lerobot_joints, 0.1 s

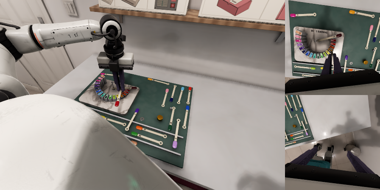R joints 117 42 -79 117 -58 105 -99, 326 -152 301, 0 0 -100, 0 -100 0, 128. L joints 86 85 -84 114 -90 91 68, 370 420 105, 0 0 -100, 62 -78 0, 8. Torso joints 392. Base. Camera 128 55 502, 50 48 -72, 69 -73 0
{"right_j1.pos": 117.0, "right_j2.pos": 41.8, "right_j3.pos": -79.2, "right_j4.pos": 116.8, "right_j5.pos": -58.0, "right_j6.pos": 105.1, "right_j7.pos": -98.6, "right_grip.pos": 100, "left_j1.pos": 85.8, "left_j2.pos": 84.9, "left_j3.pos": -84.3, "left_j4.pos": 113.8, "left_j5.pos": -89.6, "left_j6.pos": 91.4, "left_j7.pos": 67.6, "left_grip.pos": 6, "t1.pos": 392.5, "forward.pos": 0.0, "left.pos": 0.0, "turn_left.pos": 0.0}

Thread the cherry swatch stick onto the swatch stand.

{"right_j1.pos": 116.5, "right_j2.pos": 42.0, "right_j3.pos": -79.5, "right_j4.pos": 117.5, "right_j5.pos": -58.5, "right_j6.pos": 104.6, "right_j7.pos": -98.5, "right_grip.pos": 100, "left_j1.pos": 84.6, "left_j2.pos": 85.0, "left_j3.pos": -84.0, "left_j4.pos": 108.9, "left_j5.pos": -90.2, "left_j6.pos": 90.6, "left_j7.pos": 89.5, "left_grip.pos": 0, "t1.pos": 397.6, "forward.pos": 0.0, "left.pos": 0.1, "turn_left.pos": 0.0}
